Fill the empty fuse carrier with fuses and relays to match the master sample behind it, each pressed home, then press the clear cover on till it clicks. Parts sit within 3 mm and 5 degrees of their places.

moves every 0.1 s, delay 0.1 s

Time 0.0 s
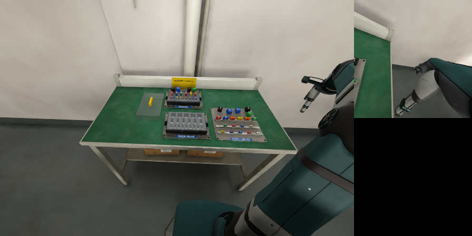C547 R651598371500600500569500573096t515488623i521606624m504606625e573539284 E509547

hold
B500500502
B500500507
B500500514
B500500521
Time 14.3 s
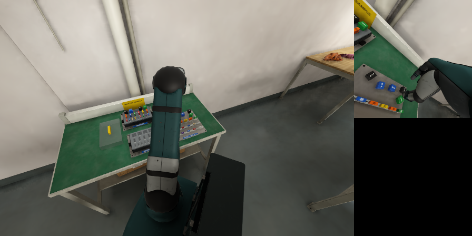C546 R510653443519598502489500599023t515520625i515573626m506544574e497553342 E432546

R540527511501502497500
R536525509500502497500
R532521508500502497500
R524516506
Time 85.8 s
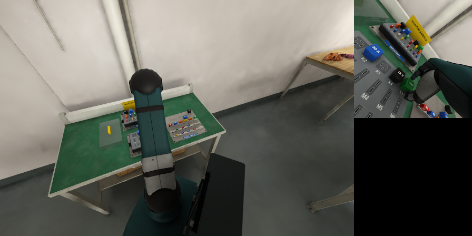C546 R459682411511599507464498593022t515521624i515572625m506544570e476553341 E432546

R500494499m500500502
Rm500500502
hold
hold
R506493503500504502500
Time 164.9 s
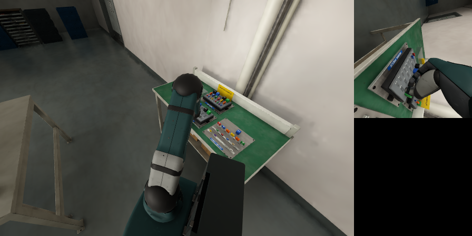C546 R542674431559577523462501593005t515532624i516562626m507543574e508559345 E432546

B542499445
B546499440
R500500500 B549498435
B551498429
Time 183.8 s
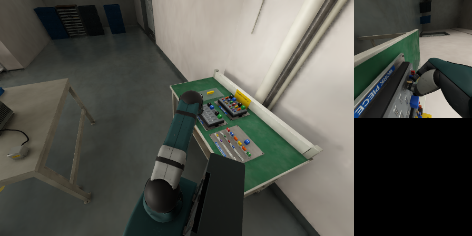C546 R553686459561573530465491593000t514542623i516556626m507545563e514584359 E432546

R500500500t500498500i500502500
R500500499t500497500i499504500
R501497499
R501495499
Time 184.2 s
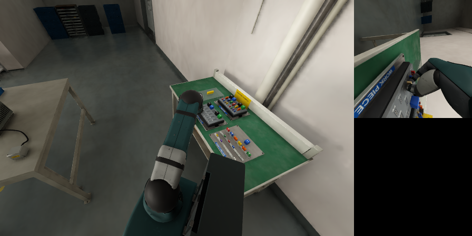C546 R553686458561574529465493593000t514539623i516560627m507545563e513583359 E432546

R500493499t500500499
R500493497t500501500
R501495495
R502499494t500499501i500500499m500500503
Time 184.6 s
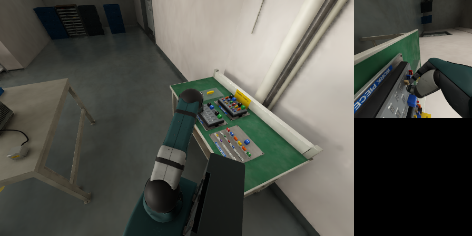C546 R553683457561574529465493593000t514539623i515560627m507545563e513581358 E432546

R502503496500500500500t501497501m500498506
R502505498i500499499m500499504
R501507498500500500500
R501508498m500500502
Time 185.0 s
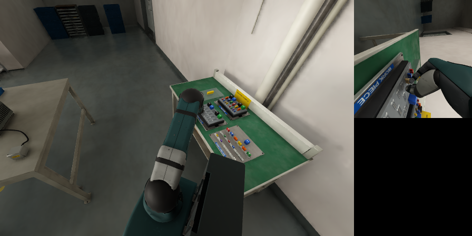C546 R553684456561573529465492593001t515536624i515560626m507544568e514581358 E432546

R501508498
hold
R501507499m500500502
Ri500497500
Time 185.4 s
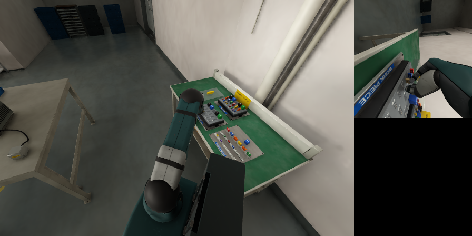C546 R554684456562573529465492593001t515536624i515561626m507544570e514581358 E432546

hold
Ri501497499
Ri501497499
R500502499i501497499
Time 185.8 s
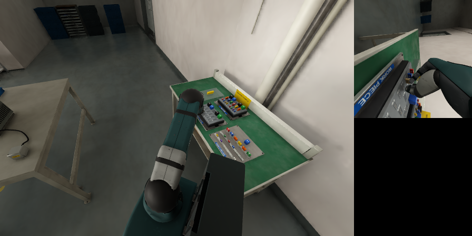C546 R553684456562573529465492593001t515536624i515560626m507544571e514581358 E432546

R499495499t500497500i500499499m499500501
R498485496t500496500i500500499m499500502
R496475490498500500500
R489477476497499500500i499502500m500500502
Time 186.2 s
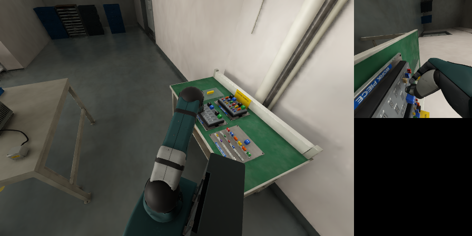C546 R552678454561574528465493593004t515533624i516560625m506544573e513575355 E432546

R482485463496499501500
R479492455496499501500i500502501
R479497452497499501500
R479500452497499500500
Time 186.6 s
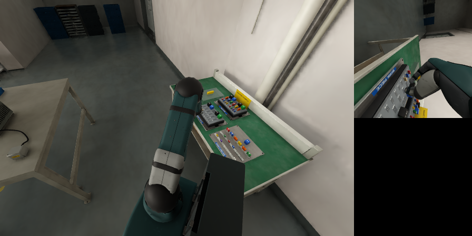C546 R543674435560576526463497593006t515532624i516562625m506544574e509561347 E432546

R479501453497498500500
R482501458497499501500
R486500466497499501500
R492500480
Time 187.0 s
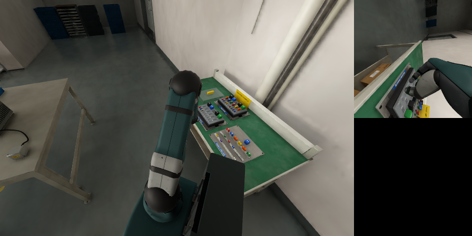C546 R535674417559577524461501592006t515532624i516562626m506544574e505553340 E432546

hold
hold
hold
hold
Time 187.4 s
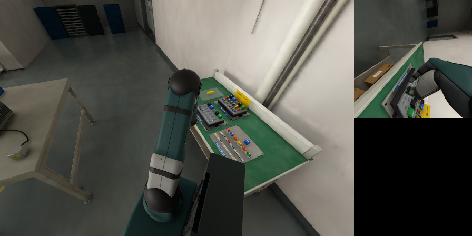C546 R534674416559577524461501592006t515532624i516562626m506544574e505552339 E432546

hold
hold
R501501500
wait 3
B501500498
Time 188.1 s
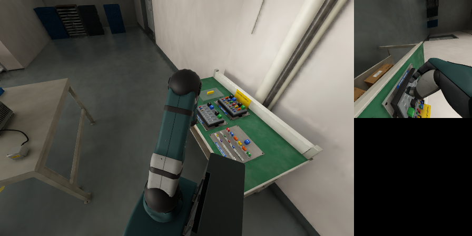C546 R535674416559577524461501592006t515532624i516562626m506544574e505552339 E432546

B505500494
B511500488
B517500485
B522500482
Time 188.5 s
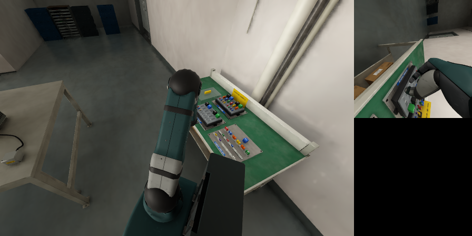C546 R534674416559577524461501592006t515532624i516562626m506544574e505552339 E432546

B526500477
R500500500500500500500 B531500473
B536500467
R500500500 B541500460
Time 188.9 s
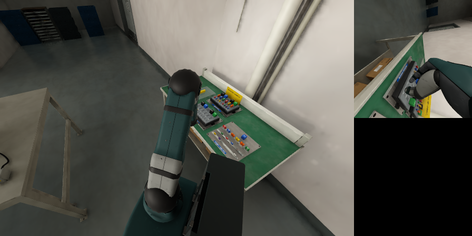C546 R534674416559577524461501592006t515532624i516562626m506544574e505552339 E432546

B545499453
R501500500 B549499446
B553499442
B556498437
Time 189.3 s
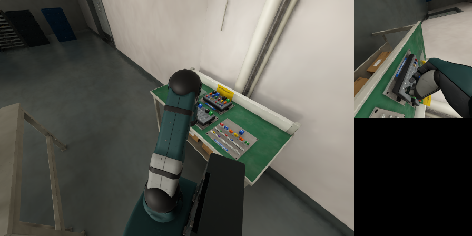C546 R535674416559577524461501592006t515532624i516562626m506544574e505552339 E432546

R500500500 B559498430
B561497427
R501500500 B564497422
B566496420
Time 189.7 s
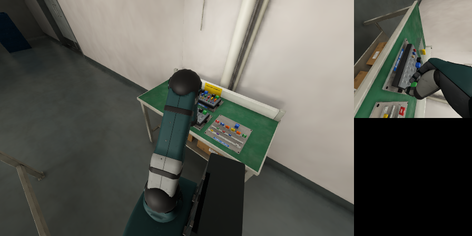C546 R535674415559577524461501592006t515532624i516562626m506544574e505552339 E432546

R500500501500500500500 B567496418
B569495417
B569495416
B569495417
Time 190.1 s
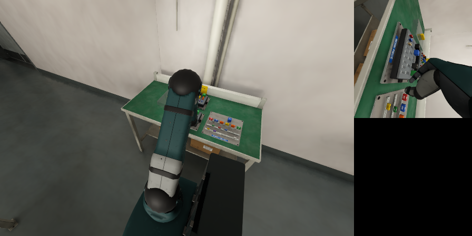C546 R535674416559577524462501592006t515532624i516562626m506544574e506552339 E432546

B569495418
B568495418
B567495419
B566495422
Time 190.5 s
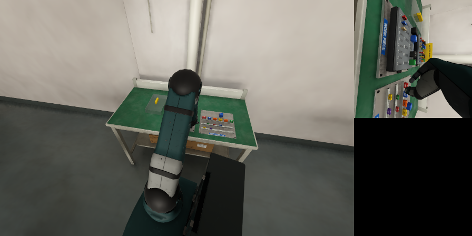C546 R535674416559577524462501592006t515532624i516562626m506544574e506552339 E432546

B564495424
B561495427
B559496431
B556496436
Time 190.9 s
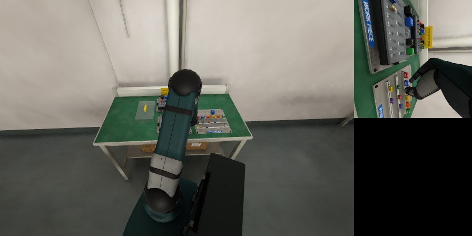C546 R535674416559577524462501592006t515532624i516562626m506544574e505552339 E432546

B551496439
B547497444
B544497450
R499500500 B540497454
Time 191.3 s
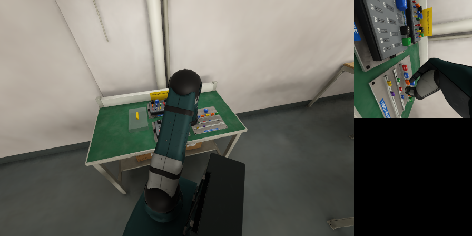C546 R535674415559577524462501592006t515532624i516562626m506544574e505552339 E432546

B535498460
B529498469
B524498474
B519499481
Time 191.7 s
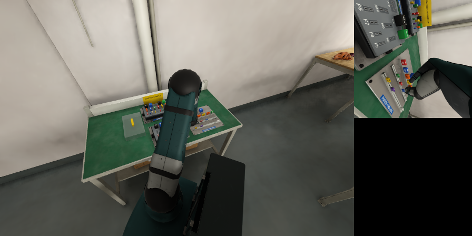C546 R535674415559577524461501592006t515532624i516562626m506544574e505552339 E432546

R500500500 B514499487
R499500500 B509499492
R500500500
hold
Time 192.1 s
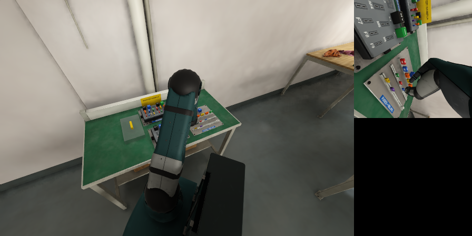C546 R535674415559577524461501592006t515532624i516562626m506544574e505552339 E432546

hold
hold
hold
hold
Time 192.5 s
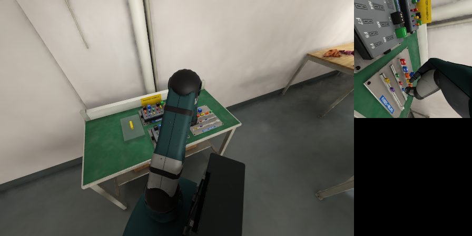C546 R535674416559577524461501592006t515532624i516562626m506544574e505552339 E432546

hold
hold
hold
R500512500501499499500
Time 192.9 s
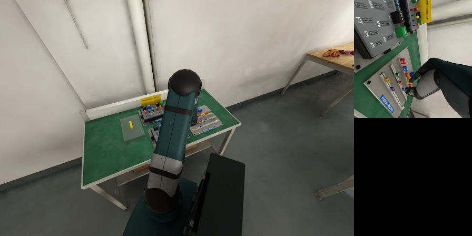C546 R535674416559577524461501592006t515532624i516562626m506544574e505552339 E432546

R501525501501499498500
R501532501502498497500
R501531501502498497500
R500525500502499498500
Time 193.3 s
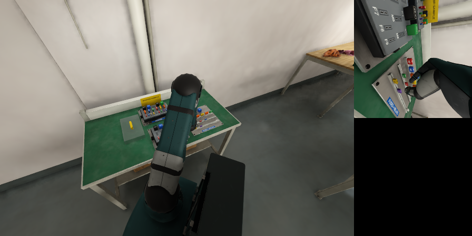C546 R535686416561574527459501591006t515532624i516562626m506544574e508562347 E432546

R500517500501499499500
R500509500
hold
hold
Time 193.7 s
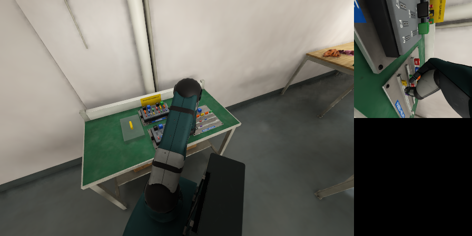C546 R535691416562573528459500591006t515532624i516562626m506544574e509566350 E432546

hold
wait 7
R499503500501500500500
R498507500
R499508500
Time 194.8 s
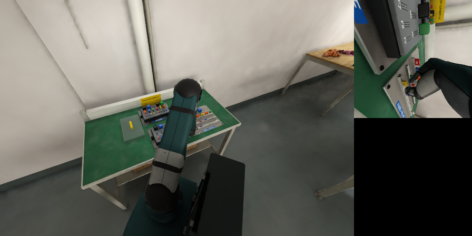C546 R535692416562573529459499591006t515532624i516562626m506544574e509567351 E432546

R500507500500499499500
R500504500
R500501500500500500500
hold
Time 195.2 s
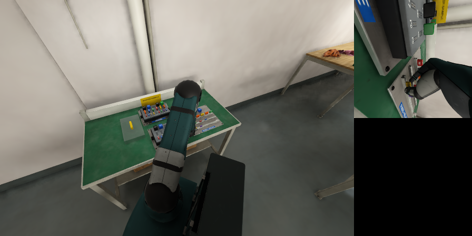C546 R535694416562573529458500591006t515532624i516562626m506544574e509569352 E432546

Rt500504500i500495500
hold
Ri500494500
Rt500504501i501494500
Ri501494500
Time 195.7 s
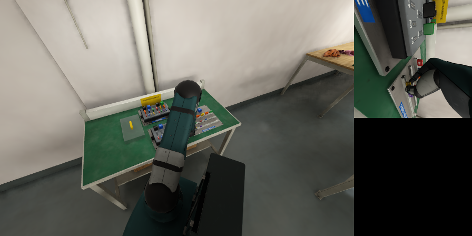C546 R535694416562573529458500591000t515536624i516557626m506544574e509569352 E432546

Rt500504500i501494499
Rt501503499i501496499
Rt501506497i501493497m500500499
Rt501509496i501490496m500500497
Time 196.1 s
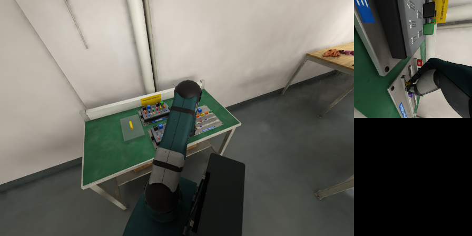C546 R535694416562573529458500591000t515537625i516554626m506544574e509569352 E432546

Rt501509497
Ri502490497m500500497
R500496500m500500497
R500491500m500500497
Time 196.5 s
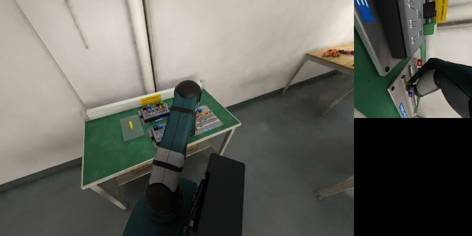C546 R535694416562573529458500591000t515538624i516554626m506544571e509568352 E432546

R500483500
R500476500t501509497m500500497
R502471504
R505468510
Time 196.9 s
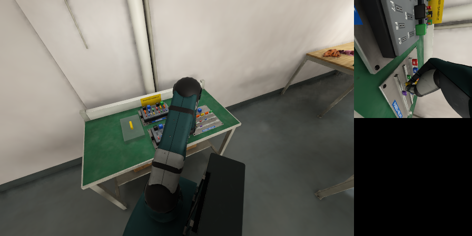C546 R535686417562573529458500591000t515538624i517553626m506544567e507561347 E432546

R510471520500501500500m500500497
R514478531
R517487538500501500500
R519494541500501500500m500501498
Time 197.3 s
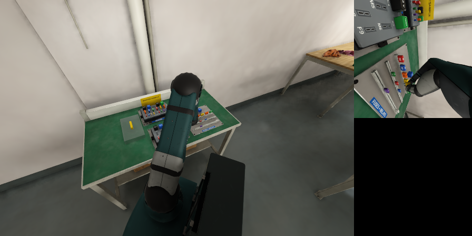C546 R540675427563573528459500591000t515538624i517553626m506544564e508559345 E432546

R519498542
R519500542500501500500
R517500539
R514500533
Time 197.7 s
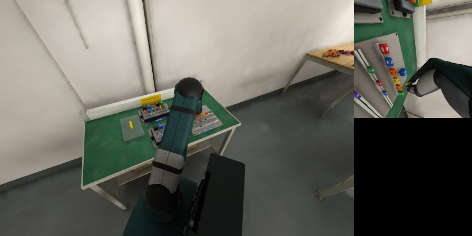C546 R549674445563573527461500592000t515538624i517553626m506545563e511568351 E432546

R509500523
R503500510
R499500502501500500500
hold
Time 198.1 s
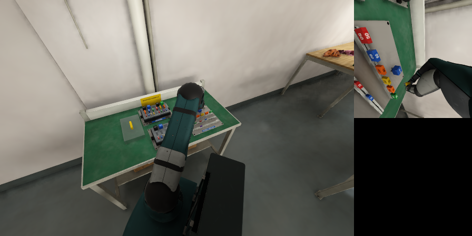C546 R552674453563573527461500592000t515538624i517553626m506545563e512572353 E432546

hold
R500500500
B499500501
B497500504
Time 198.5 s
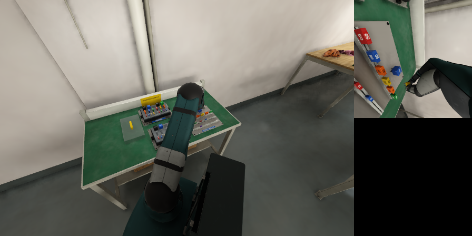C546 R552674453563573527461500592000t515538624i517553626m506545563e512572354 E432546

B492500509
B486500514
B481500516
B476500520
